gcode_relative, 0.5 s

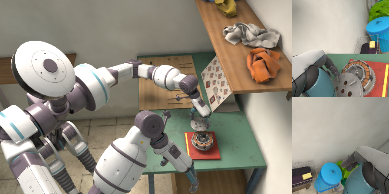R 687 100 458, 0 0 -100, 100 0 0, 119, tips 21 -14 152, 30 130 154, 6 130 155. L 489 608 147, -1 2 -100, -100 2 1, 60, tips 22 -3 153, 22 -111 155, 9 -56 79. Base. Camera 959 -336 1351, -50 52 -69, 75 66 -4

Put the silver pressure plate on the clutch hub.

T2 G91 G1 X46.5 Y-37.7 Z-8.5 A0.0 B0.0 C-0.9 S44.8
